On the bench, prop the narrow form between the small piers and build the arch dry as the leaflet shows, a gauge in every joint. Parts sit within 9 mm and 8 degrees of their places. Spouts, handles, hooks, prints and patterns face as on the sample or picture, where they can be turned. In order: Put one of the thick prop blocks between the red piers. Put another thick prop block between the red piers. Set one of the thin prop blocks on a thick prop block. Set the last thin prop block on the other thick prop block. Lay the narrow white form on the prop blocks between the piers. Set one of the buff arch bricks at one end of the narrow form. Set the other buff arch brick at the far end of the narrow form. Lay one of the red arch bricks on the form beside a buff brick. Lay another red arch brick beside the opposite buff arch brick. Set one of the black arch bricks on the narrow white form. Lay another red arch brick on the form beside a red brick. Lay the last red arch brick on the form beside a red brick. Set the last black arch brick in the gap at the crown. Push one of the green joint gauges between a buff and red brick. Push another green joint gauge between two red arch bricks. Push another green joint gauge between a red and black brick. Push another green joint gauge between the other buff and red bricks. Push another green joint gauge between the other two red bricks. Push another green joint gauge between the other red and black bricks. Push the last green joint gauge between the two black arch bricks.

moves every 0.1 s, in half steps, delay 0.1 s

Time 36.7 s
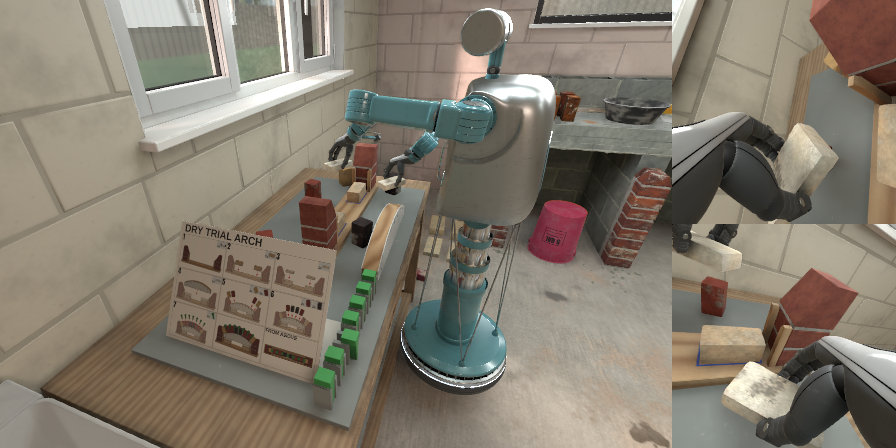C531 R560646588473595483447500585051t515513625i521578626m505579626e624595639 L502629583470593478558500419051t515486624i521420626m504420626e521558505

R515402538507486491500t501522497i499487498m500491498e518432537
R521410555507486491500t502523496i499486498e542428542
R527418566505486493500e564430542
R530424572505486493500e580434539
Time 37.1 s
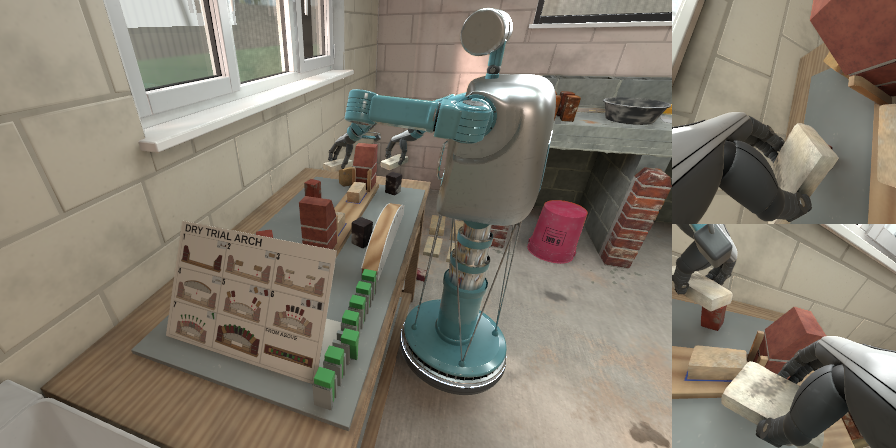C531 R564626598481597485439500579050t515513624i521578626m504579626e632580647 L502629583470593478558500419051t515486624i521420626m504420626e521558505

R528428570505488493500e580438529
R525432567505492495500e574446520
R521448551504494497500
R516464536
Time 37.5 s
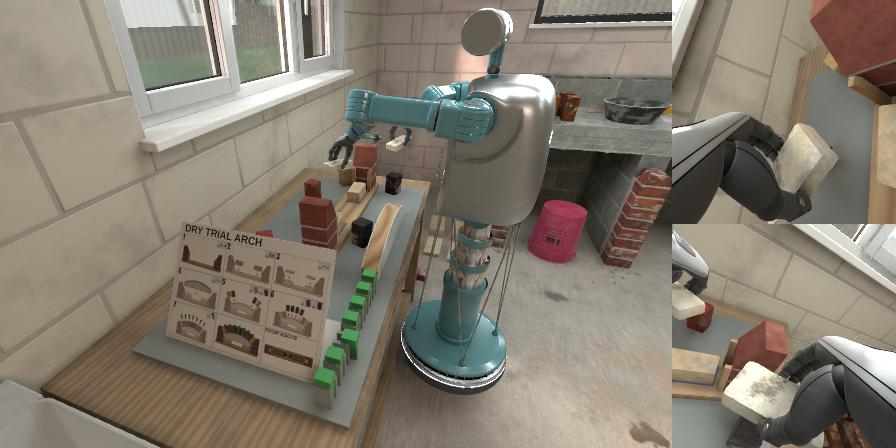C531 R570611613485598487433500574050t515513624i521578626m504579626e648569652 L502629583470593478558500419051t515486624i521420626m504420626e521558505

R507480517
hold
R500500500
hold
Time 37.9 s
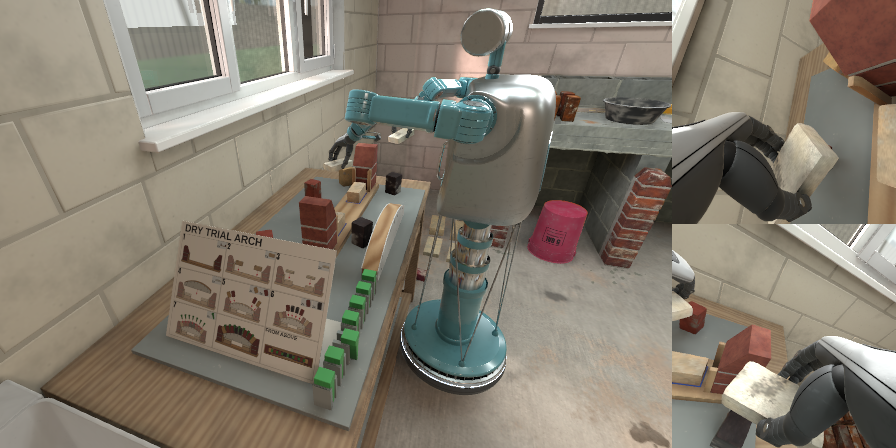C531 R572608616486598487432500573050t515513624i521578626m504579626e651568652 L502629583470593478558500419051t515486624i521420626m504420626e521558505

B500500501
B500498507
B500494519
B500490532
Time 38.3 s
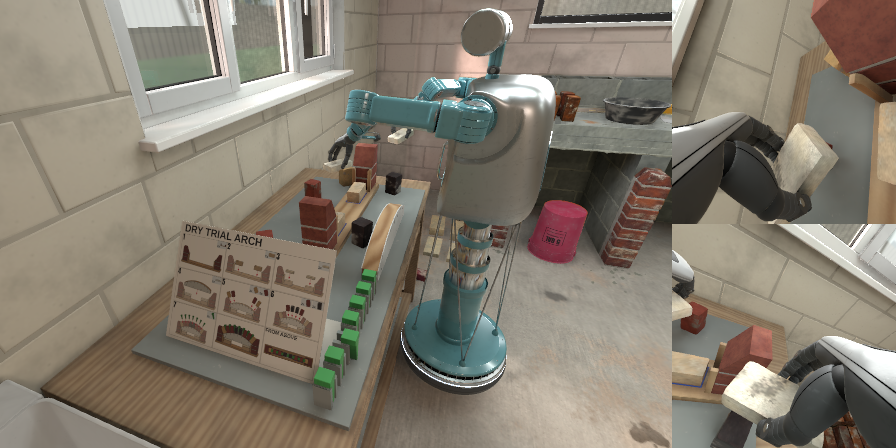C531 R570608615486598487430500572050t515513624i521578626m504579626e648568654 L501629580470593477561500420051t515486624i521420626m504420626e522558503

B499487544
B499484554
B500482562
B500480568
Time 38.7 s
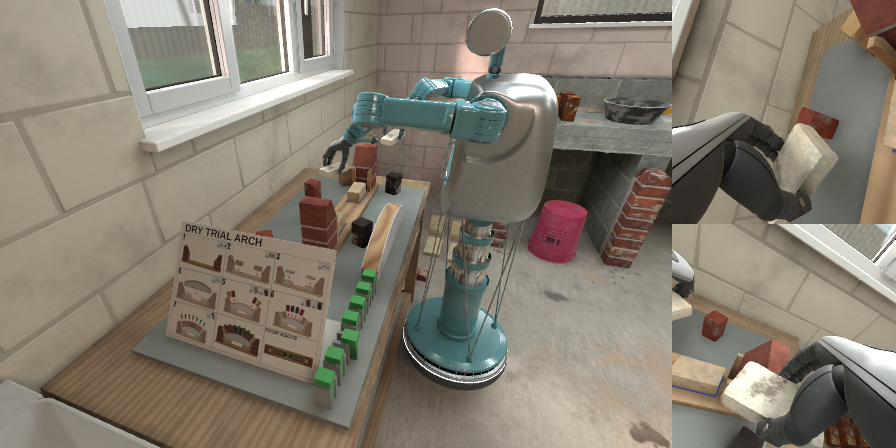C531 R559608610489598484420500559050t515513624i521578626m504579626e629568660 L497629564474593473573500431051t515486624i521420626m504420626e529558491

B500479572
B500479573
B500480571
B500481566
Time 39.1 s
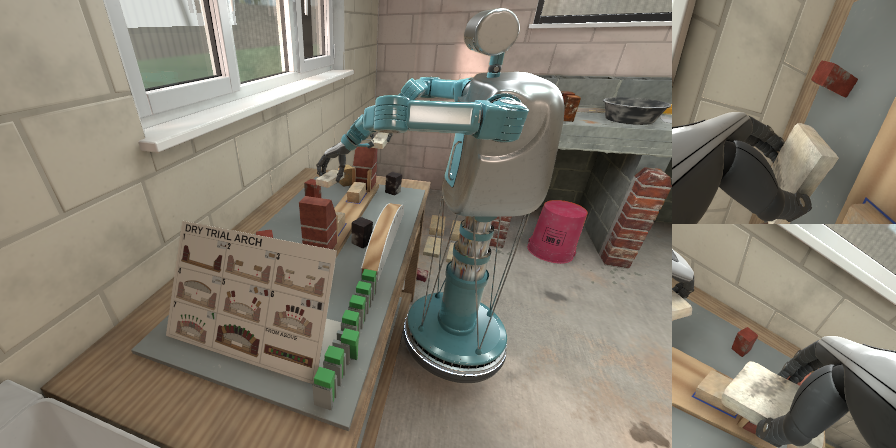C531 R545608599493598482408500540050t515513624i521578626m504579626e602568664 L494629541481593468586500449051t515486624i521420626m504420626e542558477

B500482560
B499485551
B499488541
B500492529
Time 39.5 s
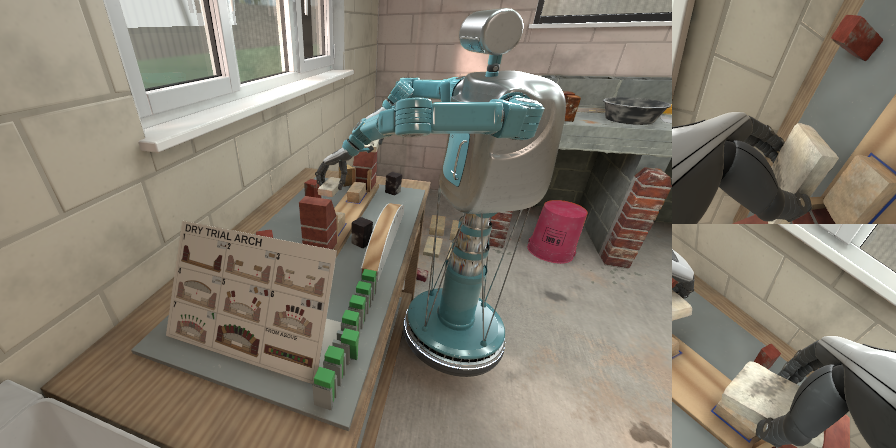C531 R536608590495598481403500525050t515513624i521578626m504579626e583568663 L496629524486593465593500464051t515486624i521420626m504420626e554558469

B500496516
R500498500
hold
hold
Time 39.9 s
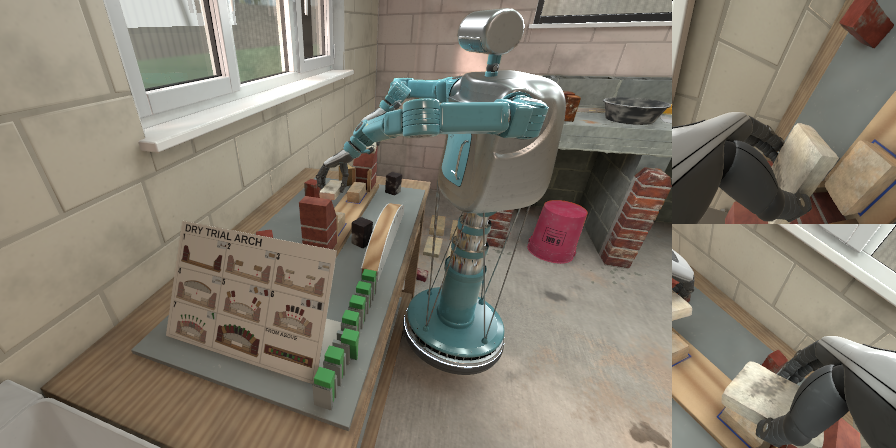C531 R535608588496598481402500522050t515513624i521578626m504579626e579568663 L497629521487593465594500467051t515486624i521420626m504420626e556558468

hold
hold
R494514503 L500516500
R487534504496502501500 L500538502
R475560508492506501500 L500566502500502500500
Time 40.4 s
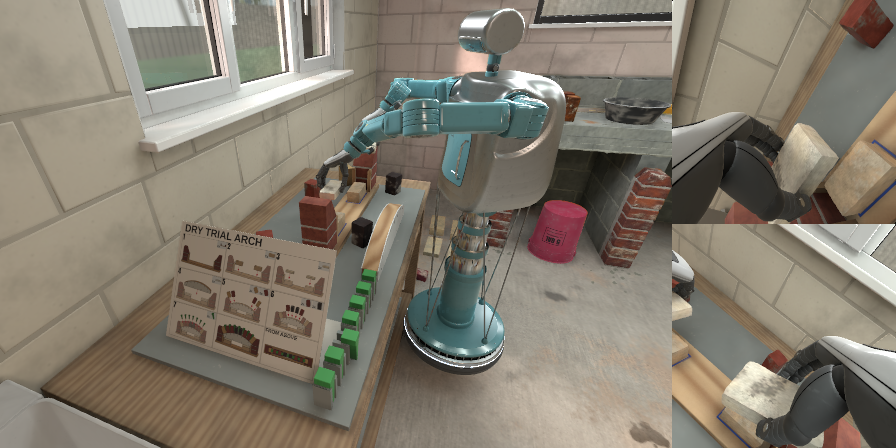C531 R534611588496598481402500522050t515513624i521578626m504579626e580570663 L497631521487593465594500467051t515486624i521420626m504420626e556561468

R467580512488508502500 L498582502
R464594512487510504500 L500574500e499542516
R464598514485512505500 L502550502500502500500
R468598514487510504500 L502522500
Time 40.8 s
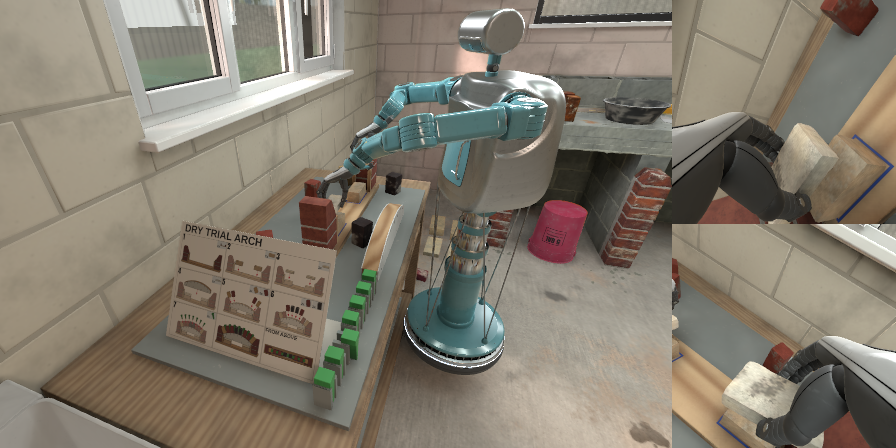C531 R527629590493596473404501528050t515513624i521578626m504579626e584578664 L496647522487593465594500466051t515486624i521420626m504420626e556570471

R473592511489508504500e507534493 L502506500
R485572505490506504500e503526491
R494550501494504503500e501520494
R498524500
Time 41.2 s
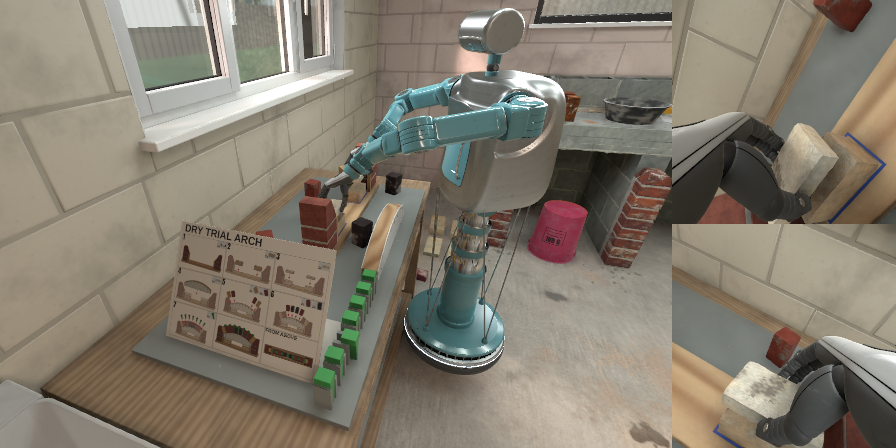C531 R522646592489593466406501533050t515513624i521578626m504579626e585585663 L497649522487593465594500465051t515486624i521420626m504420626e556570471

hold
hold
R500498500 L500498500
R500500500 L500500500
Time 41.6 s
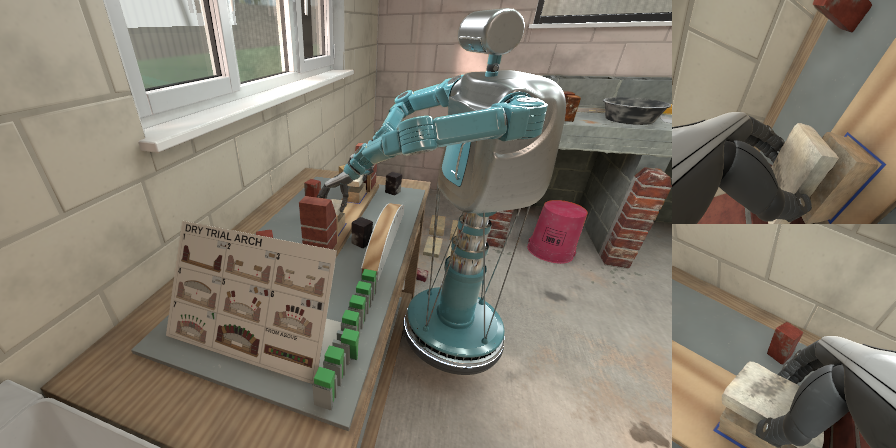C531 R522649592488593466406501534050t515513624i521578626m504579626e585585663 L497649522487593465594500465051t515486624i521420626m504420626e556570471

R500510500498502502500 L500512500
R502520500 L500522500
R502524500 L502524502498500500500
R502522500 L502522502
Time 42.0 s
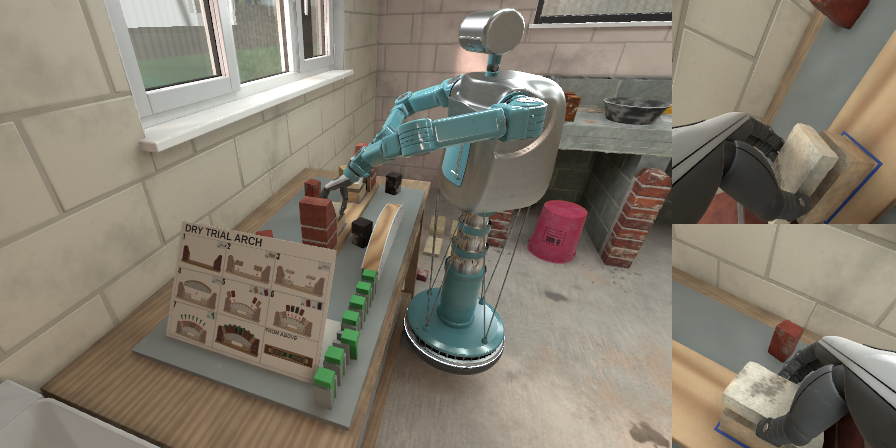C531 R522652592487593465406500534050t515513624i521578626m504579626e585587662 L497653522487593465594500465051t515486624i521420626m504420626e556573473

R502520500 L500518500
R500516500t502517498i500490499m499493499 L500514498t501482497i499511498m501508498
Rt501506500i500497500m500498500 Lt500494500i500504500m500503500
R502502502500500500500t500499500i500501500m500501500 Lt500501500i500499500m500499500
